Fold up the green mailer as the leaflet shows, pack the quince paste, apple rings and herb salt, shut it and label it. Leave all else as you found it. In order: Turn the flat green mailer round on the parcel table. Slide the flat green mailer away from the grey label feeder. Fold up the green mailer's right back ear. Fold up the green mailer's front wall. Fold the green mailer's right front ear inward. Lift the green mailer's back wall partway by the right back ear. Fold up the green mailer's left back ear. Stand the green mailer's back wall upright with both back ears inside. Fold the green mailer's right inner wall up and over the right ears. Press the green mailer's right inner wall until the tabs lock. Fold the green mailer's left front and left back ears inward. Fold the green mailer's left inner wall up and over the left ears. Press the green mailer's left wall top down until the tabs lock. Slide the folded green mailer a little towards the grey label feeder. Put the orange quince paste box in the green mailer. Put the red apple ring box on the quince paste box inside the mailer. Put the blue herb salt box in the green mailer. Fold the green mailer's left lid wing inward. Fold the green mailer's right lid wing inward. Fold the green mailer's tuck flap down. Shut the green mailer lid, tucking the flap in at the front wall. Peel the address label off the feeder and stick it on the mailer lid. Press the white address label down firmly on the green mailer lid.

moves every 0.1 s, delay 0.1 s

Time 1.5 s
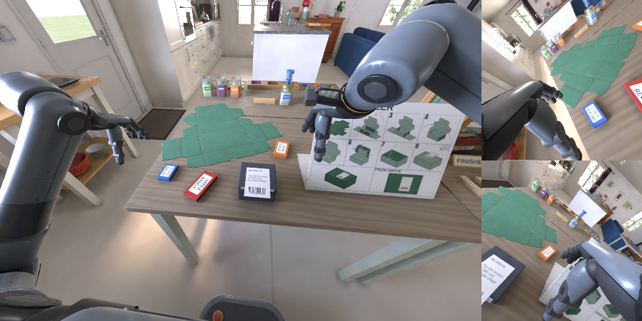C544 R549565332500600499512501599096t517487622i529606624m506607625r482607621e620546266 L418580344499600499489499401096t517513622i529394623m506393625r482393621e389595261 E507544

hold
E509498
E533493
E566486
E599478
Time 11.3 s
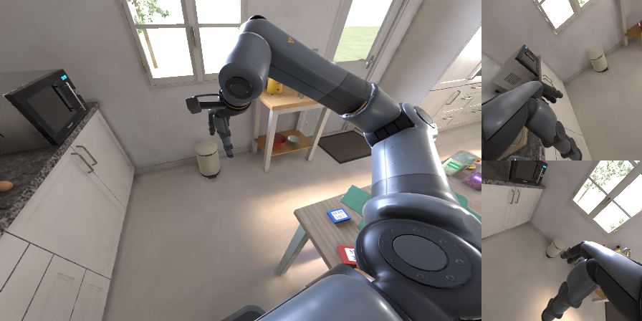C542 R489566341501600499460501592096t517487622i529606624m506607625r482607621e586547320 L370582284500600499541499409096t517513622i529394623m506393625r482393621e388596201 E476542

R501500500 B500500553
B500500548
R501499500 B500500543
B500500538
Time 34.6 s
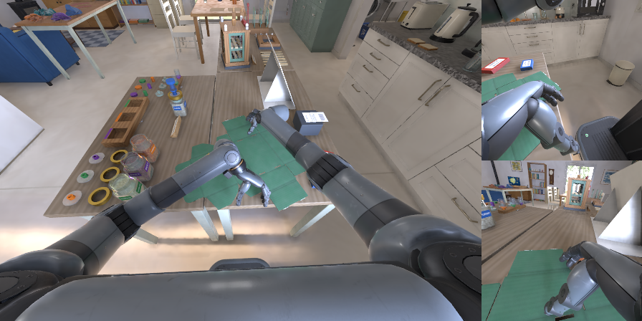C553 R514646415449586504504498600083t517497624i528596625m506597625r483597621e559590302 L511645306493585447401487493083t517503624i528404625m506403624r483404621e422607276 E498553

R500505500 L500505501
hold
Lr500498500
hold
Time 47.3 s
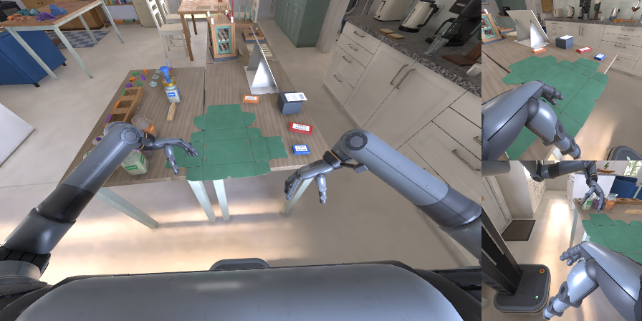C553 R556628304498585447404514525091t517493623i528600625m506601625r483601621e622582247 L447629341541584466455486412092t517507624i529399625m506399624r483399621e389595251 E498553

R500513499e500514500 L500513499e500514500
R500511500e500512500 L500512500e500512500
R500506501 L500506501
R500501500
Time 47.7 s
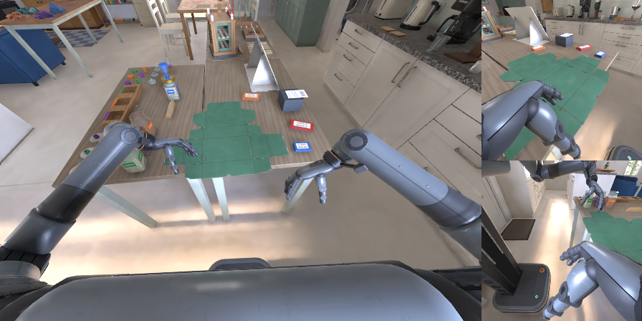C553 R556628304498585447404514525091t517493623i528600625m506601625r483601621e622582247 L447629341541584466455486412092t517507624i529399625m506399624r483399621e389595251 E498554

hold
hold
hold
E502498
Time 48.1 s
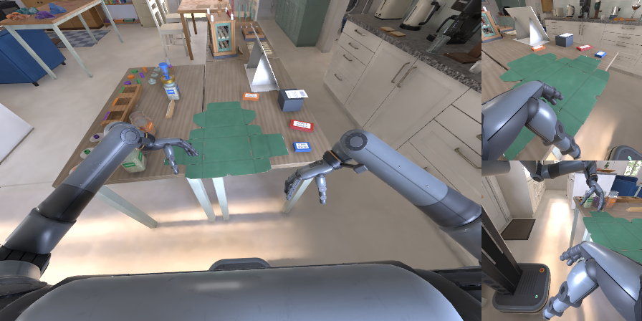C553 R556628304498585447404514525091t517493623i528600625m506601625r483601621e622582247 L447629341541584466455486412092t517507624i529399625m506399624r483399621e389595251 E498553

E511486
E522471
E527464
E521473
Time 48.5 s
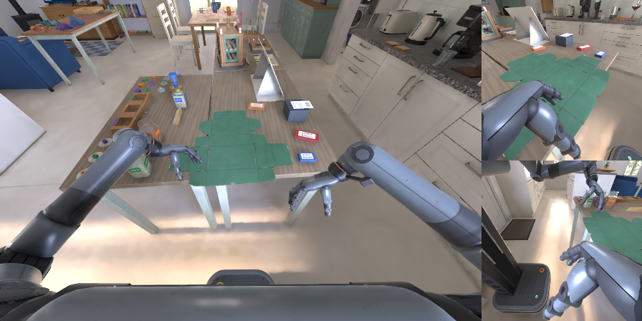C549 R559629300495585447406514530091t517493623i528600625m506601625r483601621e623583240 L453630343540584464450486414092t517507624i529399625m506399624r483399621e391596256 E501550

hold
hold
hold
hold
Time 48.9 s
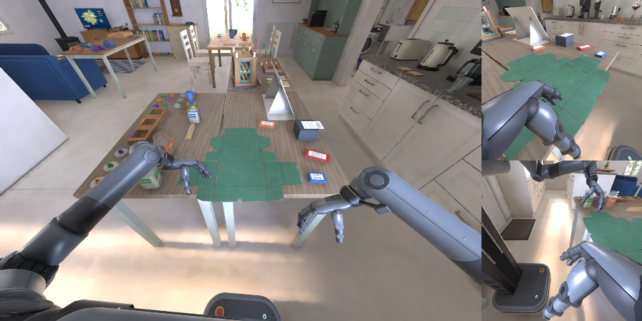C545 R563631296492585448408514536091t517493623i528600625m506601625r483601621e624585232 L459632344537584462446486417092t517507624i529399625m506399624r483399621e392598261 E504545

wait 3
L497498506505499500500
L491495519514496501500
L482488533525494502500
L473480542534493504500
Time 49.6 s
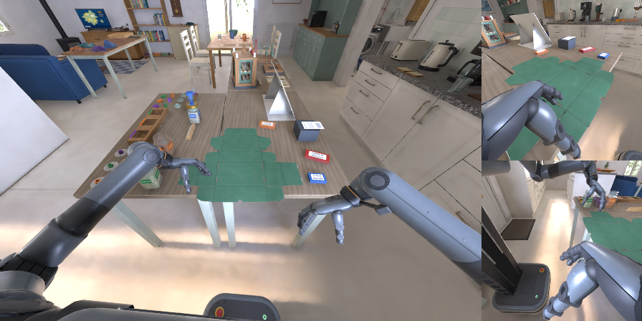C545 R563631296492585448408514536091t517493623i528600625m506601625r483601621e623585232 L457631348538588471448494415092t517507624i529399625m506399624r483399621e392598260 E504545

L467472544539492506500
L466467538538493508500
L471469527531495508500
L481479515520496506500
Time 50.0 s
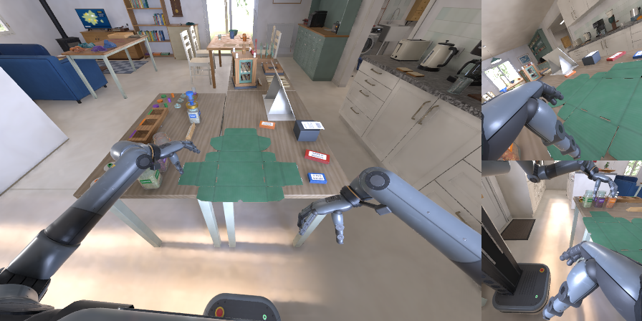C545 R563631296492585448408514536091t517493623i528600625m506601625r483601621e624585232 L442618370528592529455539420092t517507624i529399625m506399624r483399621e391600253 E504545

L492491506509498503500
hold
hold
hold
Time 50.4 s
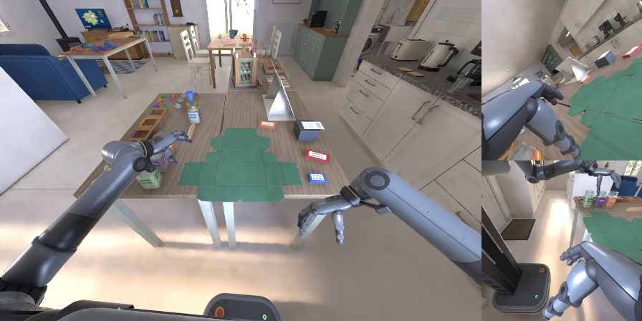C545 R563631296492585448408514536091t517493623i528600625m506601625r483601621e624585232 L439614373524588541455547424092t517507624i529399625m506399624r483399621e392601252 E504545

R500500500
R500501505502502500500
R499502520506506499500
R498503540512512499500e494513508
R498502560517518499500e490520511
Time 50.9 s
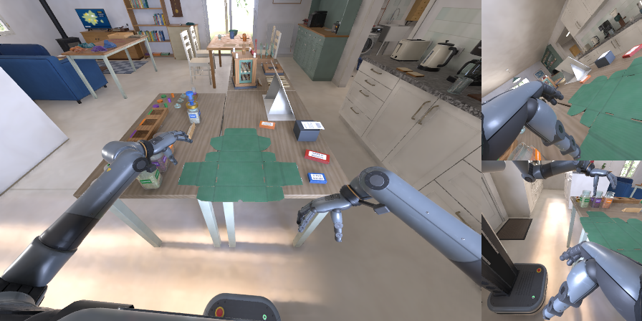C545 R563632302490588453410512542091t517493623i528600625m506601625r483601621e622588234 L439614373524588541455547424092t517507624i529399625m506399624r483399621e392601252 E504545

R499498576523523500500e486523514
R500489587527526501500e483524517
R502481588529526503500e480525519
R503473583529524504500e478524519
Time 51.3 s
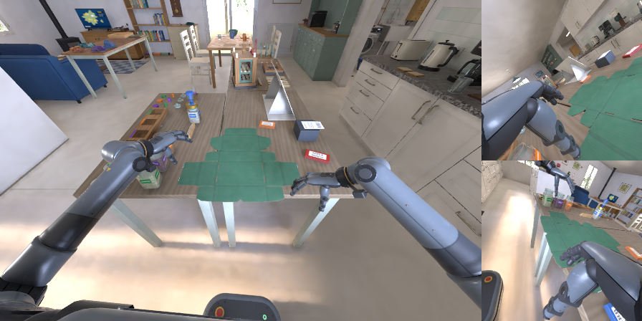C545 R562630332480597485427496568091t517493623i528600625m506601625r483601621e617595240 L439614373524588541455547424092t517507624i529399625m506399624r483399621e392601252 E504545

R503468573528521504500
R502468558525517504500
R501473542519512503500
R501481525513507502500
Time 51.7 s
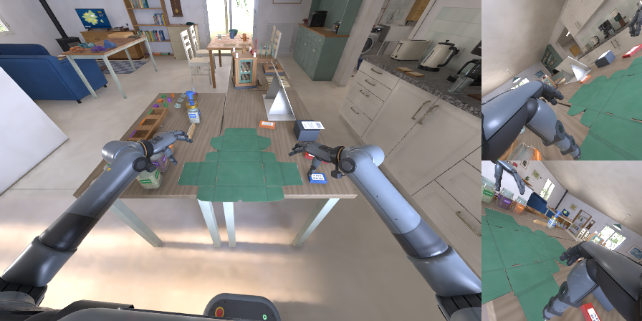C545 R563616367476592532453460579091t517493623i528600625m506601625r483601621e607604250 L439614373524588541455547424092t517507624i529399625m506399624r483399621e392601252 E504545

R500491511
hold
hold
R500500500
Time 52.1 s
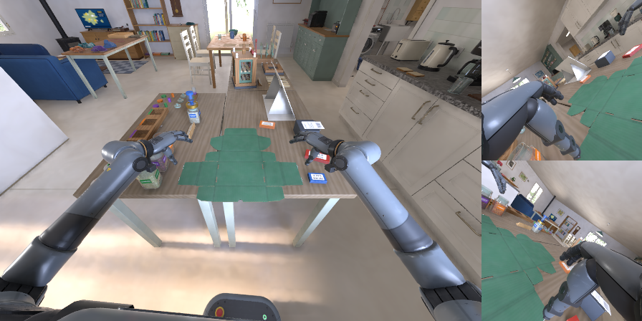C545 R563613372477588540456453577091t517493623i528600625m506601625r483601621e606605251 L439614373524588541455547424092t517507624i529399625m506399624r483399621e392601252 E504545

Rm500498500
Rt500498500i500502500m500479496r501491501
Rt500496499i500504499m500458482r503463491
Rt500496499i500504499m500451461r504442464
Rt500497499m500467458r503454448
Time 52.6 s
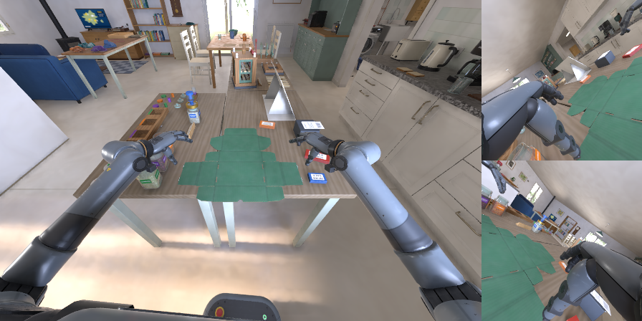C545 R563613372477588541456453577075t516489623i529604624m506558605r486560610e606605251 L439614373524588541455547424092t517507624i529399625m506399624r483399621e392601252 E504545

Rm500486470r501480458
hold
Rr500500494
hold
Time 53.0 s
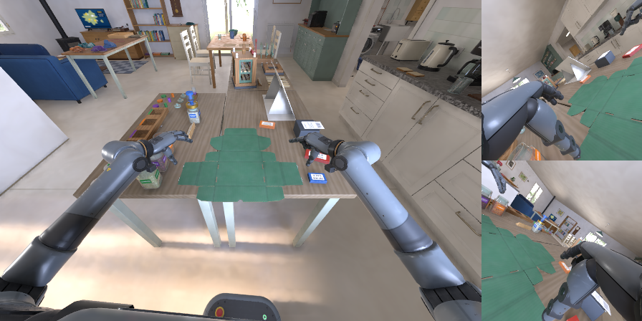C545 R563613372477588540456453577070t516488622i529605624m506544575r487540568e606605251 L439614373524588541455547424092t517507624i529399625m506399624r483399621e392601252 E504545

hold
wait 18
R501509509492503496500t501502501i500498501 L498509508491498504500t500498500i500501500m500501500r500501500
R502519519483505492500t501504502 L497518517483495508500t500494502i500503501m500502501r500502500
R503523525480506491500t500506502i500497501 L496521524480493510500t500498500i500501500m500501500
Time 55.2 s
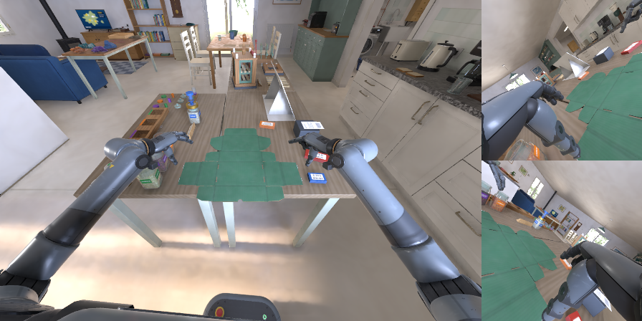C545 R564617376483594530457465583067t517489623i529603624m506544575r487540567e605603259 L438618376518594530455535418089t517505624i528400625m506400625r483400621e392599260 E504545

R504524525480506491500t500517504i499488503m500500497r500500497 L496522524479493510500t500494501i500504501m500502500r500502500
R503523522480506490500t500503501i500495501m500501500r500500499 L496521521480494510500t500501499i500500499r500502500
R503522520480506490500t500508502i499492502m500500499r500500499 L497520519481494510500t500499500i500501500r500502500
R503524519482505491500t500495498i501504498m500500501r500500501 L497523518482495509500t500491501i500504501m500503500
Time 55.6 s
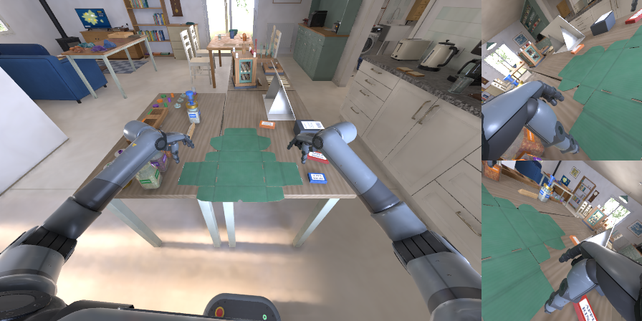C545 R566627384498600501463498593054t517499625i528595627m506544574r487540566e598596276 L436628384502600501461502408084t517503624i528402625m506402625r483402621e398594278 E504545

R501529517486504493500t500497498i500501498r500500501 L497527517485496507500t500501500i500499500m500501500
R501534510492503496500t500497498m500500501 L499533510492497504500t500494500i500503500m500502500
R501535502 L500535503498499502500t500505499i500498499m500501500
R500526498t500508501i500495501 L500527498t500500499i500499500
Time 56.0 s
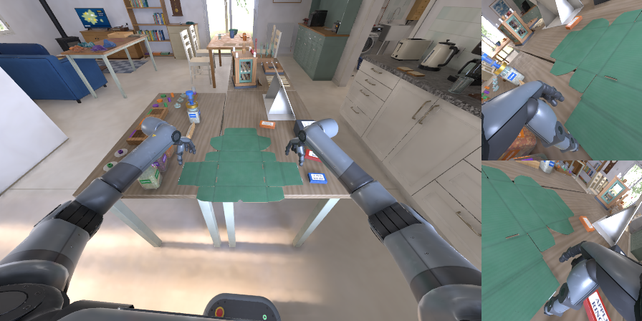C545 R567641388504599487467514593056t517497623i528596625m506544575r487540566e590593284 L435641388495599486466485407077t517498624i528405625m506404625r483403621e406593286 E504545

R500515499t500500501i500499500 L500516498t500505499i500499499m500499500
R500511500t500498500i500501500 L500512500m500499500
R500512500 L500511501
Rt500499499 L500507500
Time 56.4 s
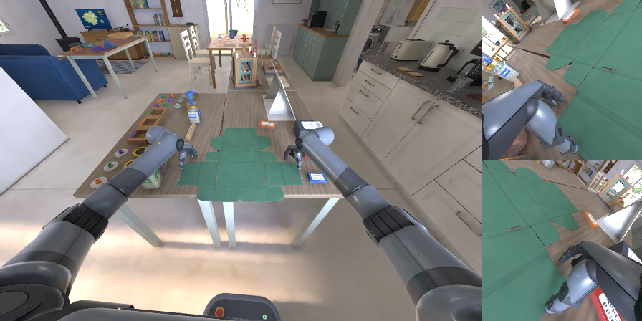C545 R567646389504599488467512594055t517497624i528593625m506544575r487540566e589595284 L435647388495599487466486407082t517502624i528404624m506404624r483403621e407595286 E504545

R501508499
R500508500
Ri500503499
R500507499i500504499 L500504500
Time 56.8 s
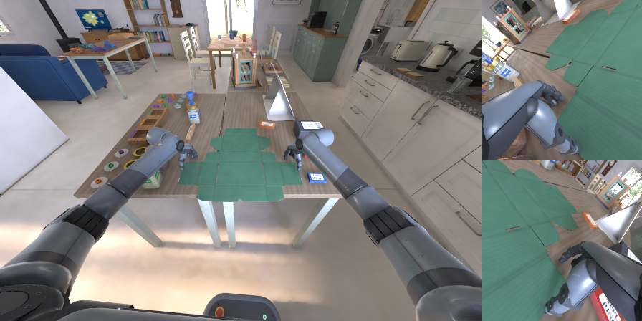C545 R567646389504599490467511594055t517497623i528593625m506544575r487540566e589595284 L435647388495599488466487407083t517503624i528404624m506403624r483403621e407595286 E504545

R500505494i501505499 L500502494
R500503489 L499501486m500501501
R499501485 L498501478
R499500483 L498501473
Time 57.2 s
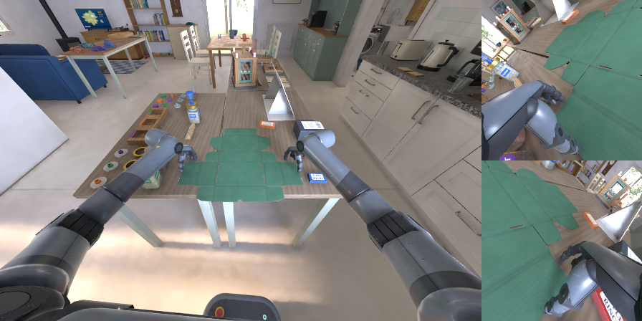C545 R567646385504599489467512594058t517497623i528600624m506544575r487540566e591597280 L434647383495599488466487407083t517503624i528404624m506402625r483403621e403597281 E504545

R500500478i500497501 L499502467
R501500473i500496501 L500502464i500501501m500502500
R501500469i500496501 L500502464
R500501469i500496501 L500502468
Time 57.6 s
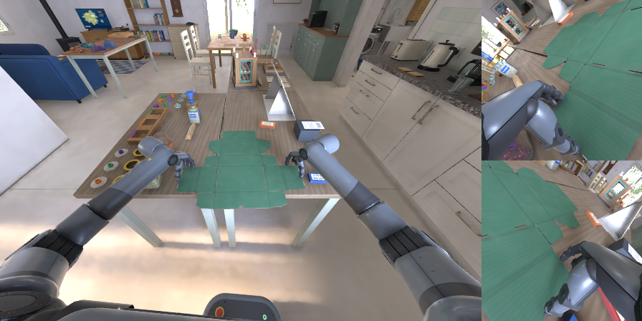C545 R567646376504599488467513594057t517497623i528598624m506544575r487540566e596600274 L434647371495599488466487407084t517503624i528402624m506403625r483403621e398598272 E504545

R500501471i500496501 L499502480
R500501475 L500502492i500503500
R500501486i500497501 Lm500499500
R501501495
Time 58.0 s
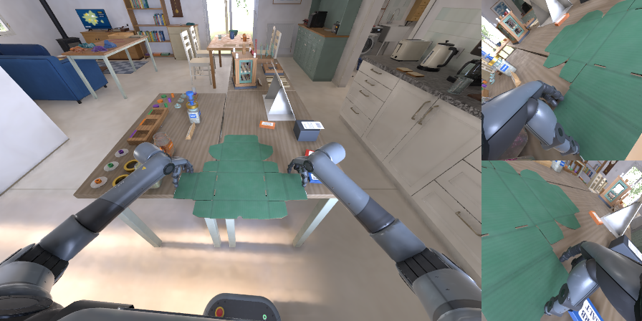C545 R567646364504599488467513594056t517497623i528596625m506544575r487540566e601603263 L434647364495599488466487407082t517503624i528403625m506404625r483403621e395599265 E504545

hold
Ri500496500 Li500502501
hold
L499502502m500498500
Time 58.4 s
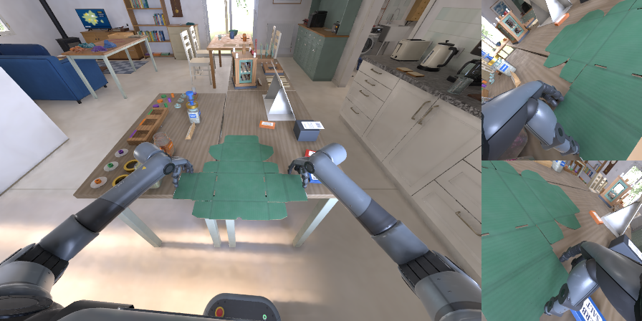C545 R567646364504599488467513593056t517497623i528595625m506544575r487540566e602603263 L434647364495599488466487407082t517503624i528404625m506404625r483403621e395599265 E504545

R500501501 L499502504
L499503502
L499504499
R500502500i500499500 L499504495i500498499
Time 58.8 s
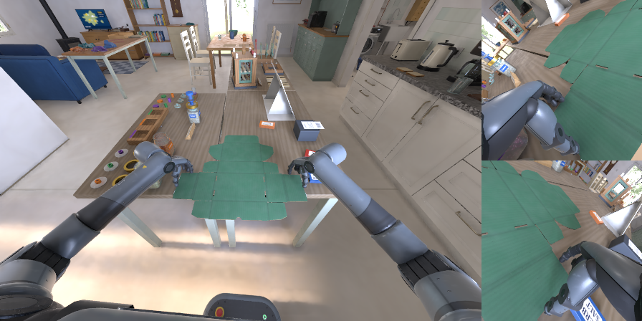C545 R567646364504599488467513593055t517497623i528594625m506544575r487540566e602603263 L434647365495599488465487407082t517503624i528406625m506403625r483403621e395599266 E504545

L499504492
R500502499 L500504492
L500504494
Ri500500501 Lm500503500
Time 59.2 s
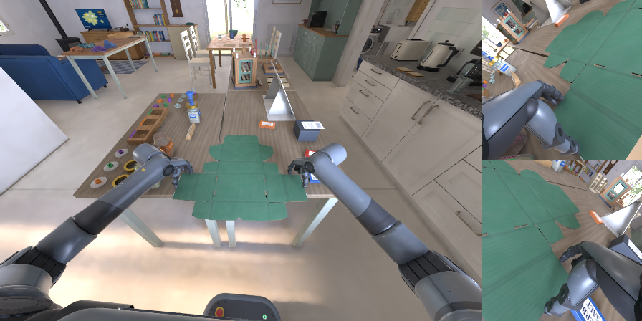C545 R567646364504599488467513593056t517497623i528595625m506544575r487540566e602603263 L434647363495599488466488407085t517503624i528403624m506401624r483403621e394599264 E504545

hold
L499503498m500504500
R500502500 Lm500503501
R500500501 L500501500i500503501
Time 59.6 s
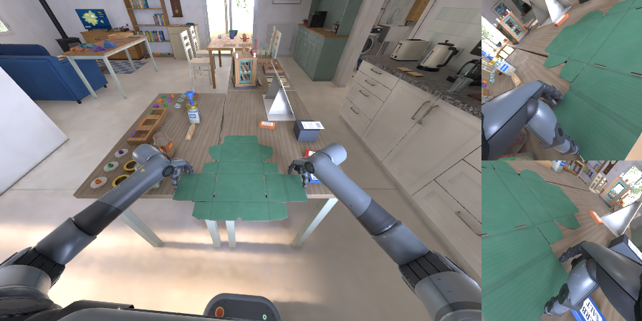C545 R567646364504599488467513593055t517497623i528595626m506544575r487540566e602603262 L434647362495599488466487407084t517503624i528402624m506403624r483403621e394599263 E504545

R501493503i500500499 L499493507
R501484507499502500500t500502500i500502499 L501484511499502501500t500498500m500503500r500503500
R499484511495506505500t500506501i500497500m500500499r500500499 L517480496505510505500t500495501i500503501m500501500
R496490512490510512500t500501500i500499500m500500501r500500501 L535483475511519509500t500488501i500506501m500503500r500505500
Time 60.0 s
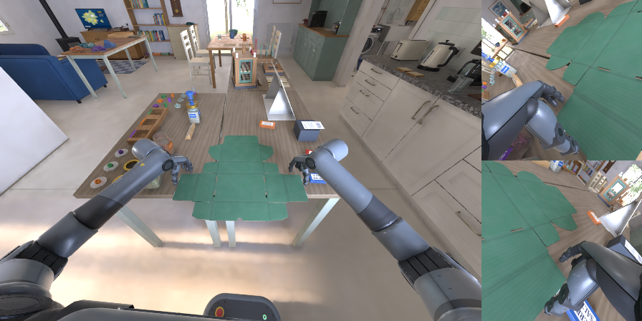C545 R567641366501599484470515594054t517499624i528595625m506544575r487540566e601602265 L437642363492599490460488409079t517501624i528405625m506406625r483405621e394597265 E504545

R494493511488511515500m500500501 L543487464513522511500t500499500i500500499r500502500
R494493511488512515500t500499500i500499500r500500501 L544487463514523511500t500499499i500501499m500505500r500505500
R495494512488512514500t500504500i500497500m500500499r500500499 L543488463514523511500t500500499i500501499
R495495513488512514500t500502500i500499500m500500499r500500499 L542490464513522511500t500497500i500505500m500505500r500505500
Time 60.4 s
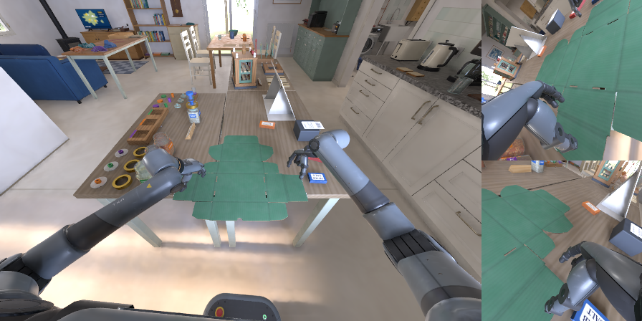C545 R564638370475592469482527595051t517500624i528592625m506544575r487540567e596599275 L455636349476596517433496426071t517496624i528408625m506410625r484410621e390597258 E504545

R494495512488512514500t500504500i500497500 L542497465513522511500t500496500i499505500m500504500r500504500
R494496511488512514500t500508500i499492500m500500497r500500497 L542504466513522511500t500494500m500501499r500505500
R494500509489511514500t500501500i500499500m500500501r500500501 L542509467513522511500t501482499i499509500m500504499
R494505508489511514500i500501500m500500501r500500501 L541512468513522510500t500498500i500504500m500505500r500504500
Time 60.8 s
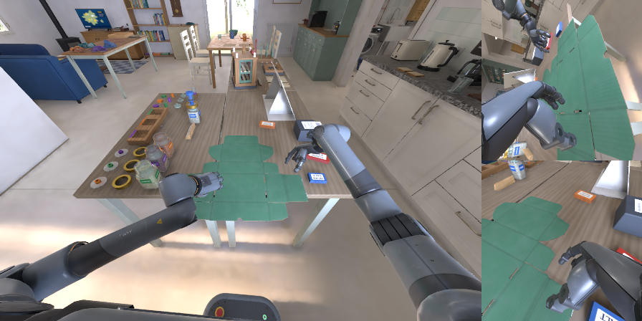C545 R560636375450577460491541591042t517506624i527587625m506544573r487540565e590596282 L473636335471585544413495451057t517488624i527415625m506414624r484415621e392601255 E504545

R495507508488512514500t500497499i500503499 L538513470513522510500t499500500i500504500r500503500
R494508507488512514500t500499499i500501500 L534515473511519509500t499504500
R494512505491510511500t500504500i500496500m500500499r500500499 L520518484507511505500t500501500m500501500
R494515504493507508500t500500499i500499499m500500501r500500501 L506520495
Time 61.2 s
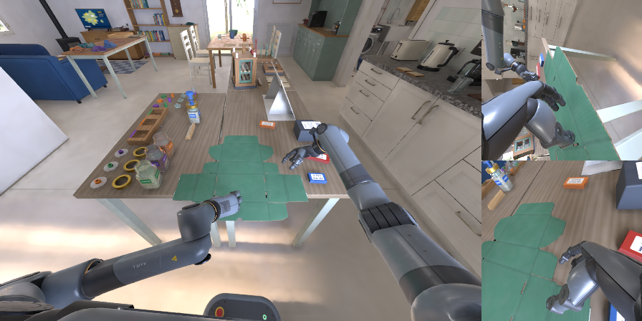C545 R557640378430558459496555584045t517504623i527589625m506544575r487540566e584594287 L487642325475572564404490474053t517487624i527419625m506418624r484418621e396605253 E504545

R497510502496504504500m500500501 L500517500
Rr500500501 L499513500
L499512500499500500500
L500511500
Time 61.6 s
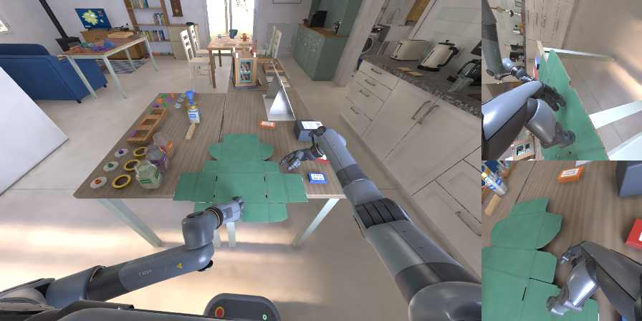C545 R556642378426554459497557582045t517504622i527588624m506544575r487540567e583593289 L487648325475573564404490475053t517488624i527419625m506418624r484418621e397607251 E504545

Rm500500499 L500507500
R498500501
R490501501
R481501500
